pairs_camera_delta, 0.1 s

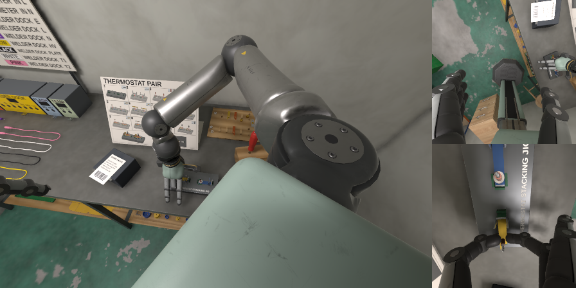R -148 141 701, -1 59 81, -11 80 -59, 6, tips 0 -14 129, 23 94 137, 0 10 130, -23 89 140. L -335 119 244, 0 61 79, 62 -62 48, 126, tips 0 76 145, 23 -74 147, 0 -74 147, -23 -74 147. Base. Head -52 52. Camera 670, 0 -61 -79

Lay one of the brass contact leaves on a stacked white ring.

R: position x=+0 y=+0 z=+0 grip=+4 thumb thumb_x=+0 thumb_y=-2 thumb_z=+0 index index_x=+0 index_y=+1 index_z=-1 middle middle_x=+0 middle_y=+2 middle_z=+0 ring ring_x=+0 ring_y=+0 ring_z=+0 | L: rotation rx=+0.1 ry=+0.0 rz=+0.0 | base forward=+0 left=+0 turn_left=+0.0
